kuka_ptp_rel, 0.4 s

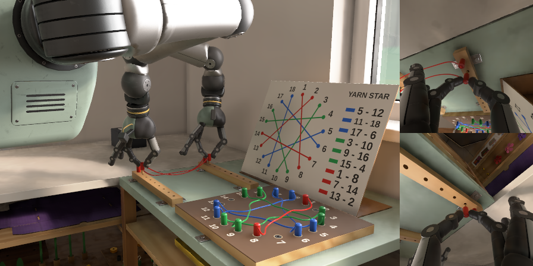R joints 99 -7 -102 105 -67 -8 76, 393 164 58, 17 21 -96, -58 81 7, 7, tips 0 -14 144, 23 84 143, 0 11 146, -23 77 145. L joints 104 12 -128 61 -65 44 -75, 618 126 57, -21 -17 -96, 81 -59 -8, 7, tips 0 12 145, 23 -87 141, 0 -12 146, -23 -80 144. Torso joints 665. Base. Camera -129 -716 313, 63 76 -17, 77 -64 0

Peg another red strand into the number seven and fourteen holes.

R: PTP_REL {A1 3.42, A2 3.24, A3 4.20, A4 4.34, A5 -2.76, A6 3.63, A7 0.36}
R: GRIP(0.0)
R: SET_index({index_x 0.0, index_y -4.7, index_z 2.5})
L: PTP_REL {A1 3.68, A2 0.59, A3 1.74, A4 2.07, A5 -2.85, A6 1.21, A7 1.81}
L: GRIP(0.0)
L: SET_ring({ring_x 0.0, ring_y 1.1, ring_z 0.3})
